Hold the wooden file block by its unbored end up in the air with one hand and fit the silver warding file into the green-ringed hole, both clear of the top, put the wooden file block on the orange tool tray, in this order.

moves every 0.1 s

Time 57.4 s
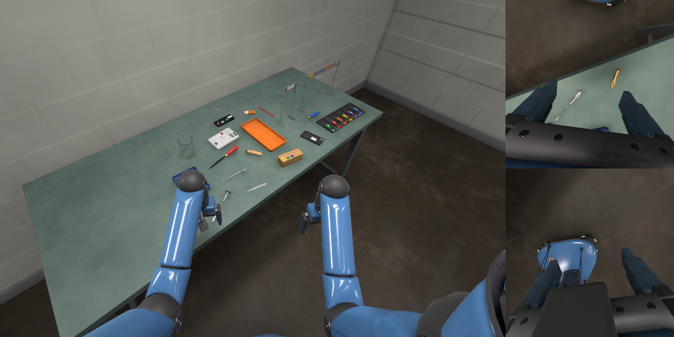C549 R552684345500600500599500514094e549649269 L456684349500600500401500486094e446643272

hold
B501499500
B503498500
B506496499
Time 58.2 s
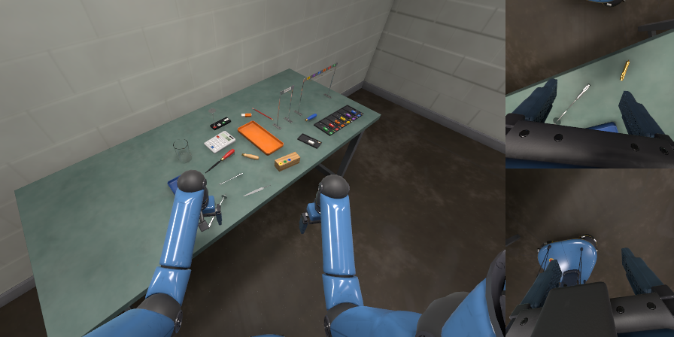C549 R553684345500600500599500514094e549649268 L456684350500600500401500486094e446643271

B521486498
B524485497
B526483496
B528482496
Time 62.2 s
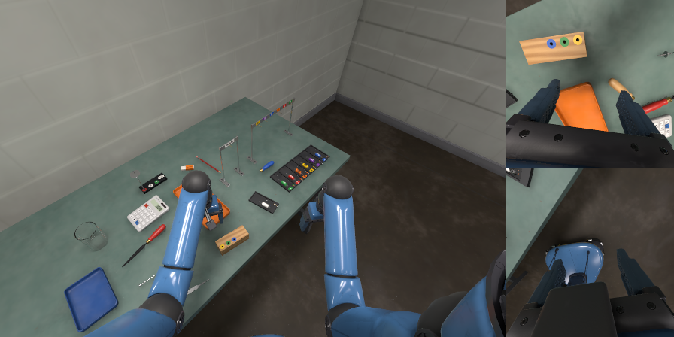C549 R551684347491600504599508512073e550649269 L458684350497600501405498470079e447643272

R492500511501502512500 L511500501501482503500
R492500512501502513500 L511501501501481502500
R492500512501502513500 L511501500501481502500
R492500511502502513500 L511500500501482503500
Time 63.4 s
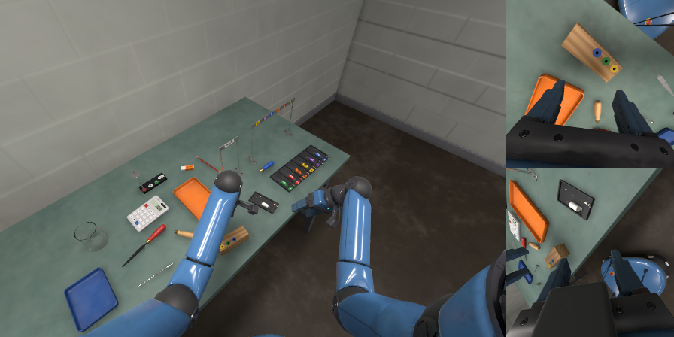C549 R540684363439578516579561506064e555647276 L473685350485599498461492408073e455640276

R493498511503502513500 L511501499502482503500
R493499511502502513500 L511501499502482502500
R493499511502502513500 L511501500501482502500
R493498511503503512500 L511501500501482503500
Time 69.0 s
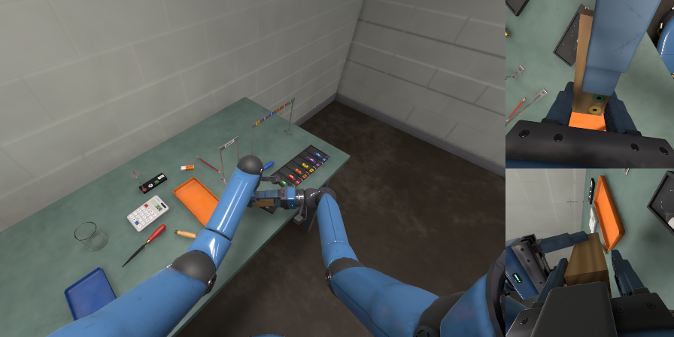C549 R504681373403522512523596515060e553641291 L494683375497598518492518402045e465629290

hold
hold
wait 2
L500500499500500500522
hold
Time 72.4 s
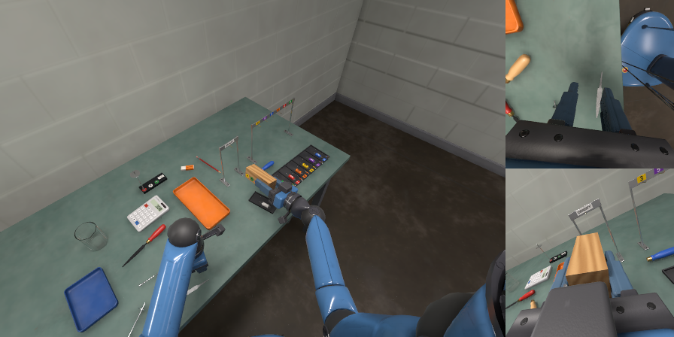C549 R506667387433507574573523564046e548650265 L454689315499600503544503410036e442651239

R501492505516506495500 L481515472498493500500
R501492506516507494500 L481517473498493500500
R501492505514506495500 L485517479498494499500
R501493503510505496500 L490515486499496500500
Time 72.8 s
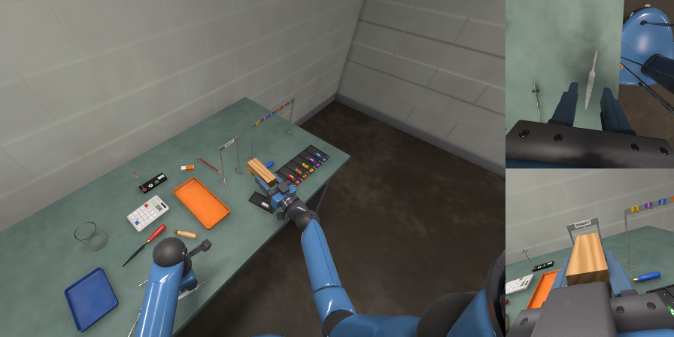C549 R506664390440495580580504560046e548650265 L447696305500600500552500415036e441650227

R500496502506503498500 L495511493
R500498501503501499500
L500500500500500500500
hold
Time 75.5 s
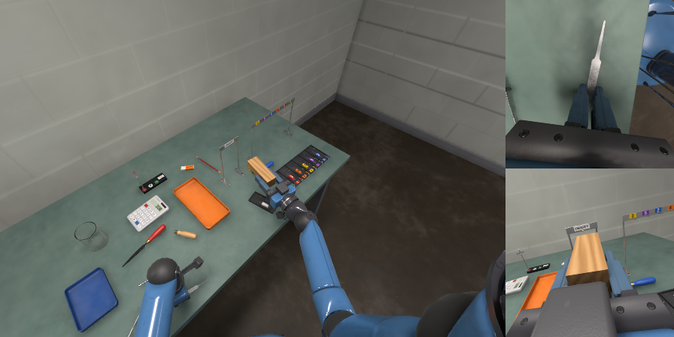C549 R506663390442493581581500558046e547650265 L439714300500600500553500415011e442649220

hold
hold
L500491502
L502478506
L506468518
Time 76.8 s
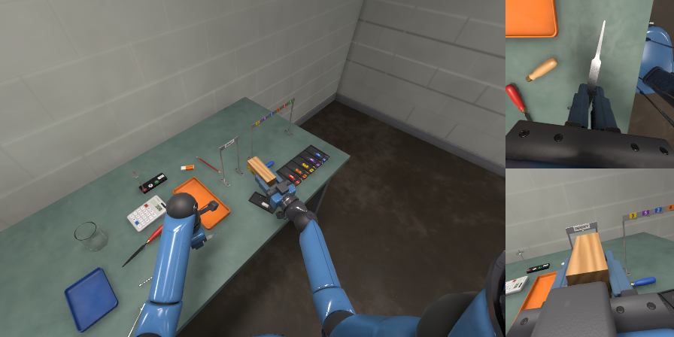C549 R506663390442493581581500558046e548650264 L453684334500600501556501417011e444648258

L519478544
L519479544502499500500
L519480544501499500500
L520481543498499500500
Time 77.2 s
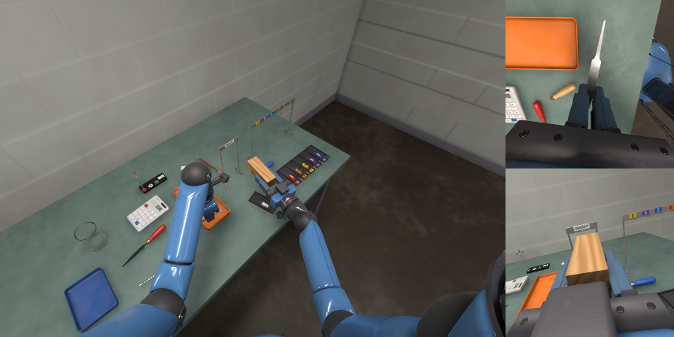C549 R506663390442493581581500558046e547650264 L461675354500600503557502418011e449641277

L521482542497499500500
L523483542
L524485540500499500500
L522490530
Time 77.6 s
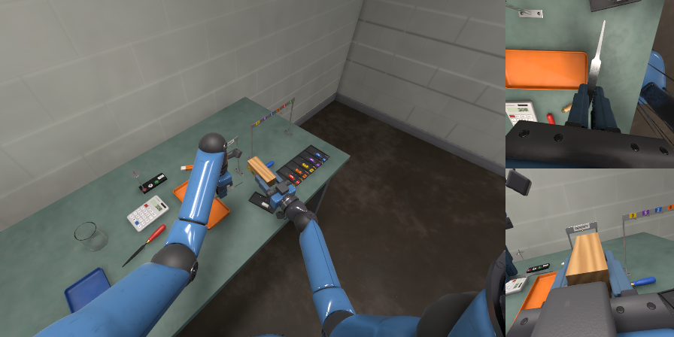C549 R506663390442493581581500558046e547650264 L471667372500600499559499419011e455627296

L518496518
L510499508
hold
hold
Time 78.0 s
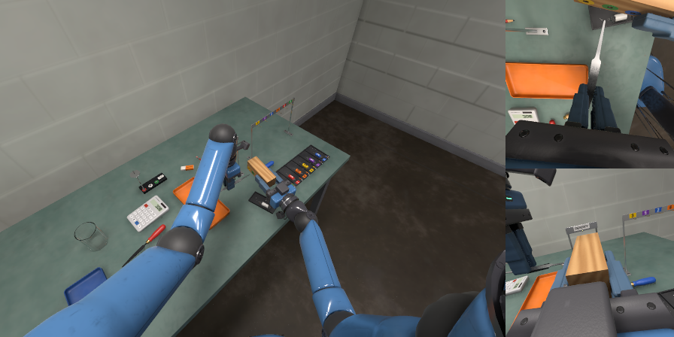C549 R506663390442493581581500558046e547650264 L476666377500600499559500419011e458621301

hold
hold
hold
L503498501
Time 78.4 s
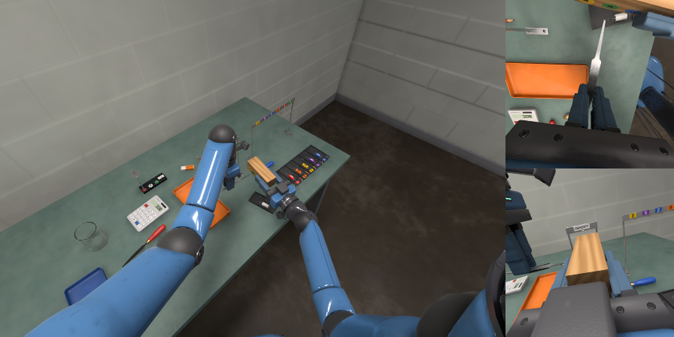C549 R506663390442493581581500558046e547650264 L476666377500600499559499419011e458622301

L506497502501501500500
L506497503
L505499503
L506499504
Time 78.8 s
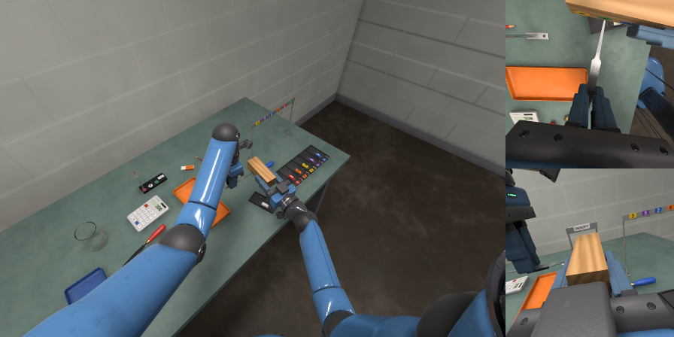C549 R506663390442493581581500558046e547650264 L479666379500600500558500419011e459620302

L507499505
L507499505
L507500504
L506499503
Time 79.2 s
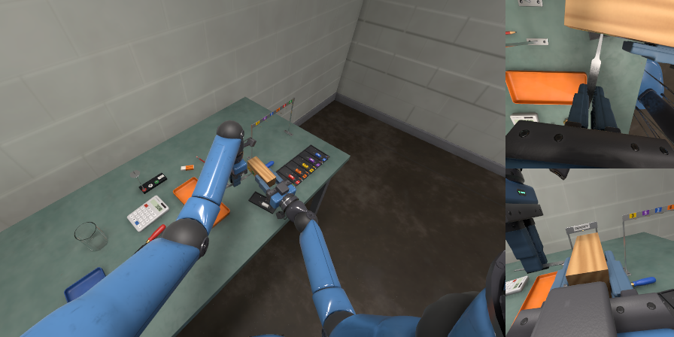C549 R506663390442493581581500558046e547650264 L482666381500600500558500419011e461617304

L504499502
hold
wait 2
L500500500500500500511
hold
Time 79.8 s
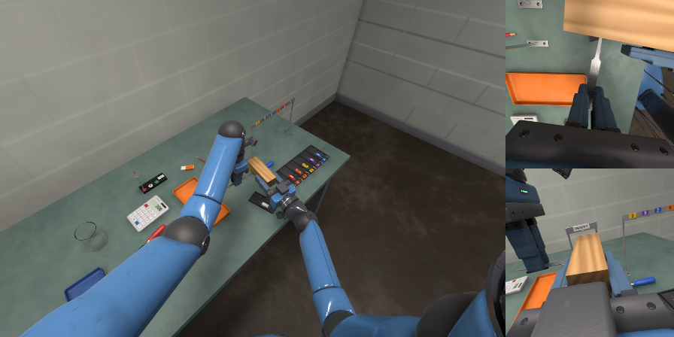C549 R506663390442493581581500558046e547650264 L483666381500600500558500419011e461616305

hold
hold
hold
hold
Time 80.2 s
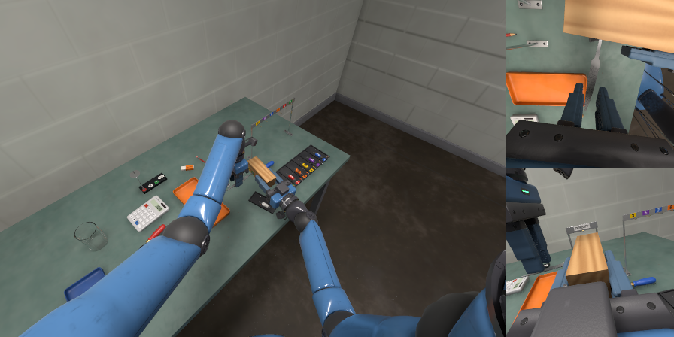C549 R506663390442493581581500558046e547650264 L483666381500600500558500418022e461616305

R500499500498500504500 L500496500500499500530
R500499500494499509500 L499490499
R500499499488498517500 L500482499501499500500
R500499499482498526500 L501474499502499500500
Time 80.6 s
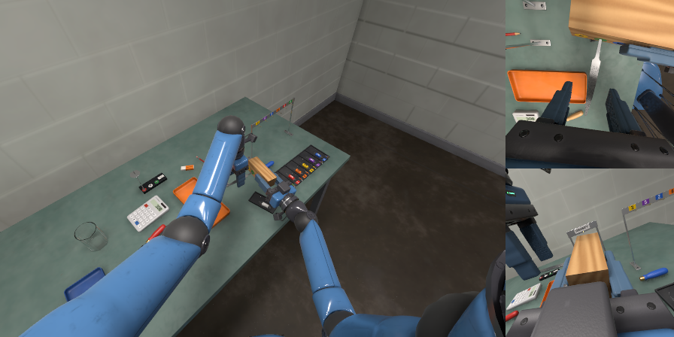C549 R506663390442493581578524558046e547650264 L483660381500600501559501419052e461616305

R500499499478498531500 L503468499503499499500
R500499500476497533500 L507466502504498499500
R500499500475496535500 L512466505504498499500
R500499500475497535500 L517467509505498499500
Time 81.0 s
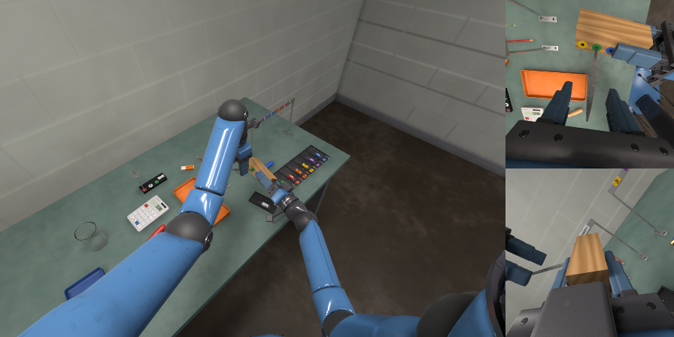C549 R506663390442493581549577542046e548650265 L487645383502600508561505421052e463614306

R501499500476497534500 L520471512
R500499499478497531500 L521476513500499501500
R500499499482497526500 L519482511499498501500
R500500500486498520500 L516488509
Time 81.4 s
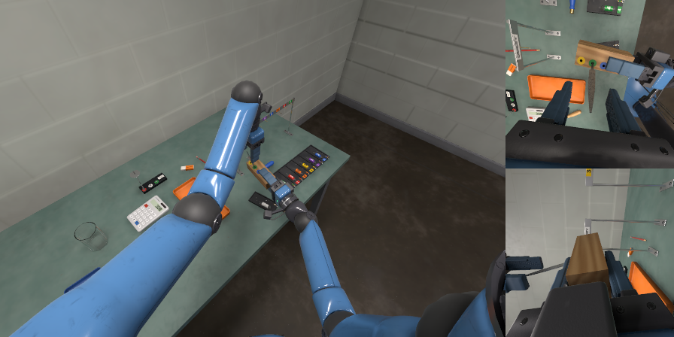C549 R506663390442492581508598515046e547650264 L495636388501600508563506423052e468603311

R500499500491499512500 L510493506
R500499499496500505500 L504496503
R500499499
hold
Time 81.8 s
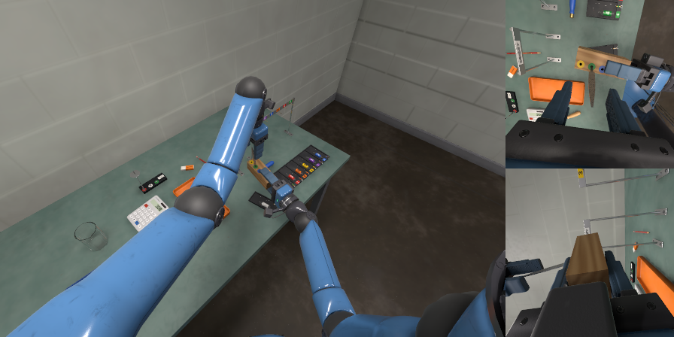C549 R506663390442493581501600509046e547650264 L497635390501600509563506423052e470599313

hold
hold
L502509499505500496492
L503518500508500492500
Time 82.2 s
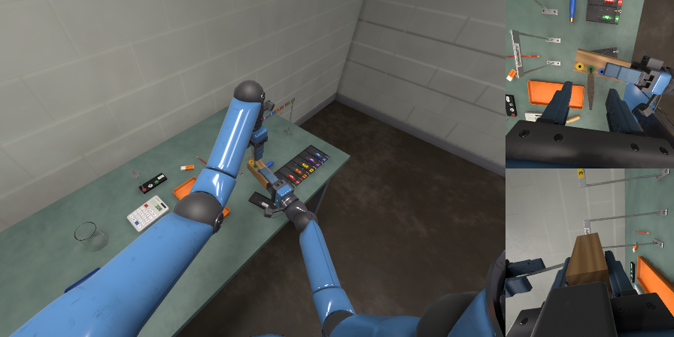C549 R506663390442493581501600509046e547650264 L498637389505599513563507423052e469603311

L503525502507500493500
L503527504506501495500
L502523503503501497480
L502513502501500499500
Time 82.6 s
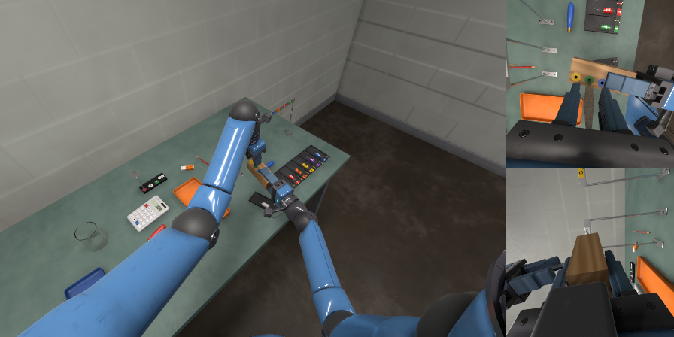C549 R507663390442493581501600509046e548650264 L499647391512597519563508423024e467611307

L501505502
hold
L500499499
L500499499500500500476
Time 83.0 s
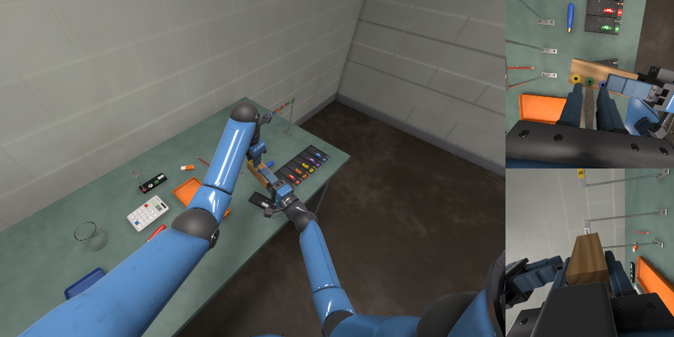C549 R506663390442493581501600509046e547650264 L499648391511597520563508423017e467611307

hold
hold
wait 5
L500499499
hold
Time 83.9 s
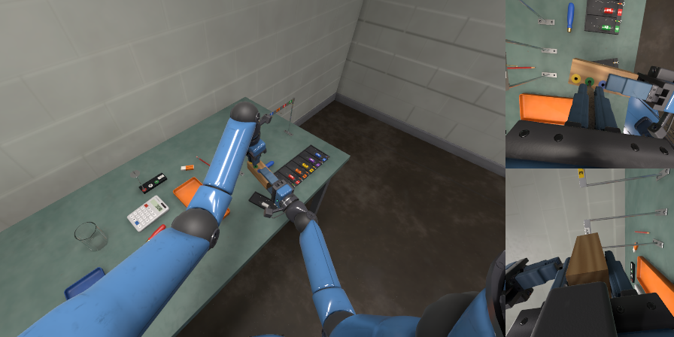C549 R506663390442493581501600509046e547650264 L499648391511597519563508423011e467611307

L500499499
hold
hold
L501500500498500502500
L501500501495499505500
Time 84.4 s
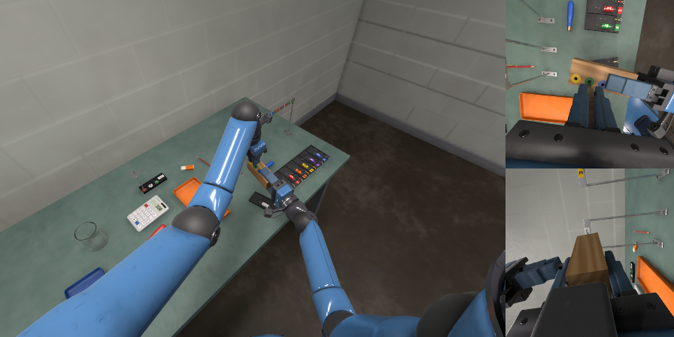C549 R507663390442493581501600509046e548650264 L499648391509598517563508423011e467610307

L502499502494499506500
L502500502495500505500
R500498500501500501500 L502502501497500503500
R500496500 L500503500
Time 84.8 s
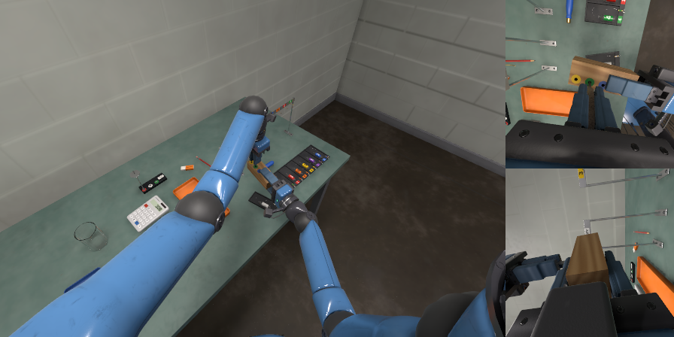C549 R506664390442493581501600510046e547650264 L500649392503599511563507423011e470602311

R499495499502500501500 L499505499
R499493499503500502500 L499508499
R499492499504499503500 L500510499
R500491499505499504500 L500509500
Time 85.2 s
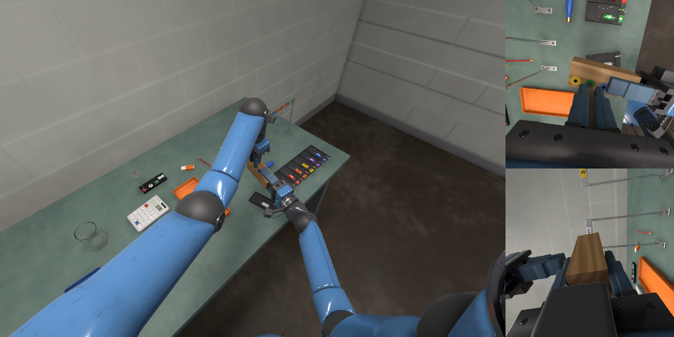C549 R507663390442491581500599511046e548650264 L500650392503599511564507423011e470602312

R500488499507499506500 L501510500
R499487499508499506500 L500512500
R499486499508499505500 L500514499
R499486499507498505500 L499515499
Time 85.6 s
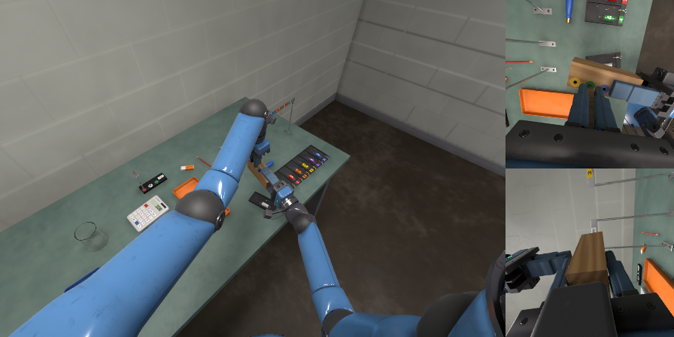C549 R507662389443485581496599516048e547650265 L500652393503599511563507423011e470601312

R498484498507498505500 L499514498
R498483498507498505500 L499514498
hold
hold
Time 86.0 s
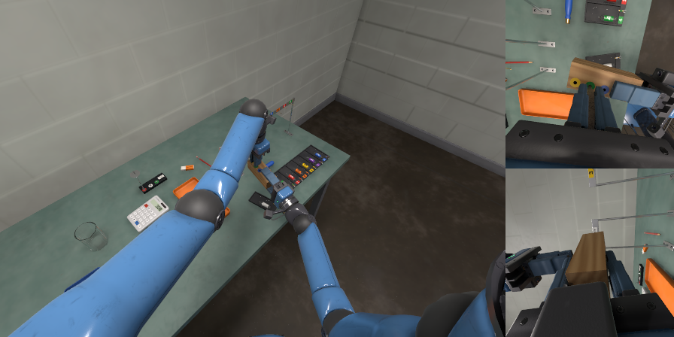C549 R507662389443484581496598517049e547650265 L500652393504599511563506423011e470601312

R497488500504498503500 L498512498
R497492500502498501500 L498509498
R498496500498498498500 L499507497
R499500501495499496500 L500504497
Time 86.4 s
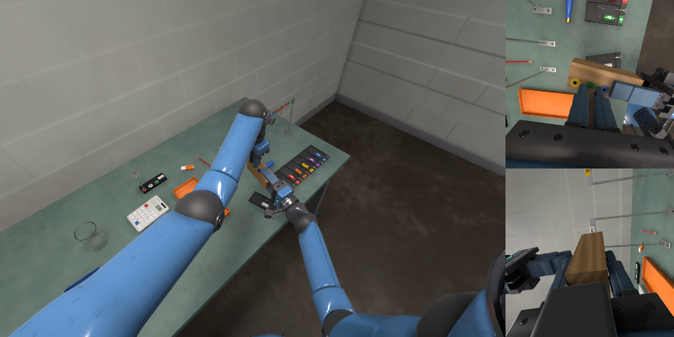C549 R507662389441489580499599513048e547650265 L500652393504599511564506423011e470601312

R499503501495500497500 L500501497
R500505501496501498500 L501498497
R501505501498501498500 L501497498
R501506500498501498500
